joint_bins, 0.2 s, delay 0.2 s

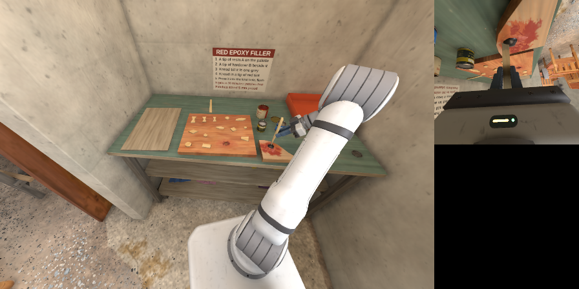R joints 51 33 97 42 76 -132, 482 -294 114, 33 63 -70, -87 48 2, 16. Torso joints 415. Base. Camera 1 134 627, 67 -14 -73, -21 -98 0

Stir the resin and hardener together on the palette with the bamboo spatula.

130 121 139 128 126 123 17 128 128 128 128
